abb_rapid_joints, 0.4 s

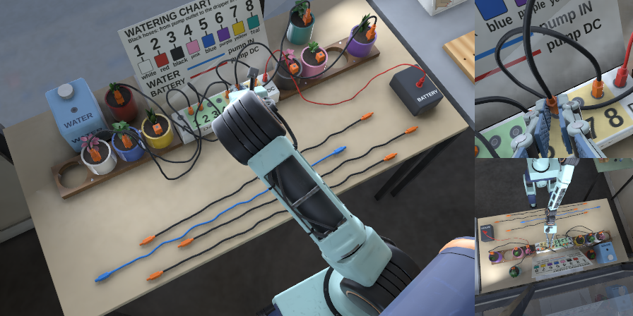R joints -24 56 -30 111 -9 -27 -142, 673 -46 101, 71 -15 -69, -20 -98 0, 12. Torso joints 435. Base. Camera 47 268 1200, 36 -18 -92, -45 -89 -1
MoveAbsJ [-23.9,55.5,-29.5,110.9,-9.5,-26.7,-142.2], vmax, fine, tool0;
g_MoveTo 11.8;
Set_torso [435.1];
Set_base [0.0,0.0,0.0];

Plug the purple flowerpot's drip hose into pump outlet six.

MoveAbsJ [-23.1,57.8,-28.4,109.7,-7.7,-27.8,-143.4], vmax, fine, tool0;
g_MoveTo 0.0;
Set_torso [436.6];
Set_base [-0.1,0.1,0.0];
